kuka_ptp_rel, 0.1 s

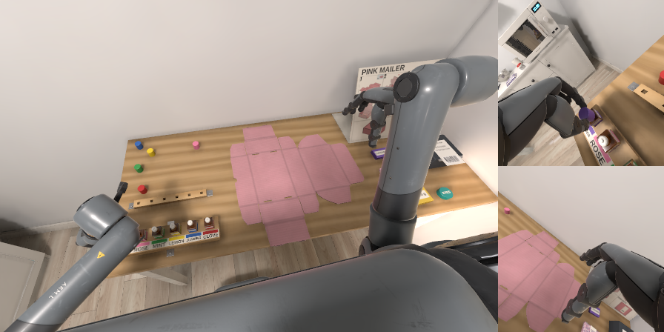R joints 6 15 24 138 25 -111 -2, 436 -382 321, 0 0 -100, 100 0 0, 96, tips 17 -13 122, 29 106 123, 6 107 125, -18 107 121. L joints -12 50 -31 127 7 -103 122, 368 336 91, -1 -9 -100, -16 -98 9, 9, tips 15 -28 123, 25 -64 124, 6 -44 70, -13 -40 61. Torso joints 769. Base. Camera 120 -15 712, 54 -12 -83, -21 -98 0

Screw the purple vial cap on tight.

R: PTP_REL {A1 0.10, A2 0.06, A3 0.01, A4 -0.07, A5 0.03, A6 -0.06, A7 0.03}
L: PTP_REL {A1 -1.95, A2 5.51, A3 -0.28, A4 1.47, A5 -0.15, A6 8.27, A7 -5.97}
L: GRIP(0.0)
